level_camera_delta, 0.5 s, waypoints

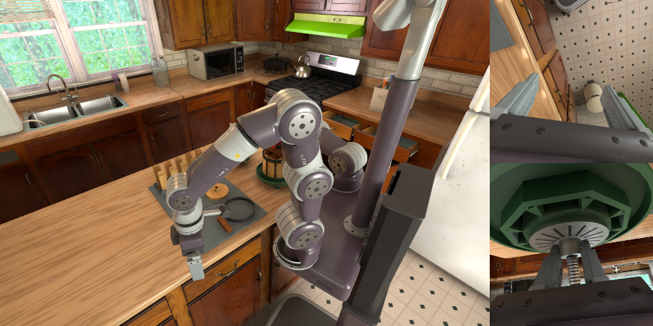R -95 782 1315, -44 71 54, -77 0 -63, 31. L -142 572 410, 0 100 1, 21 1 -98, 94. Base. Camera 1777, -2 57 82, 100 3 0

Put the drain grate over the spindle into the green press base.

R501500500500500500523 L500500500 B500500500
